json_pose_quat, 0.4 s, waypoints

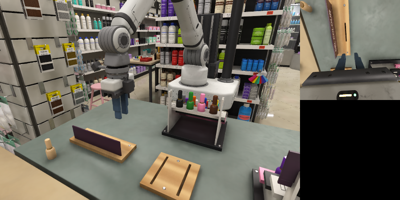R 605 -61 125, -1 0 -100, -99 -12 1, 27. Base. Camera 964 278 366, -78 -50 -38, -53 85 -1
{"arm": {"position": [0.605, -0.061, 0.125], "rotation": [0.004, 0.748, -0.663, -0.005], "gripper": 0.027}, "base": [0.000, 0.000, 0.000]}

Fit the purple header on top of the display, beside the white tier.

{"arm": {"position": [0.670, -0.061, 0.095], "rotation": [0.000, 0.734, -0.680, 0.000]}}
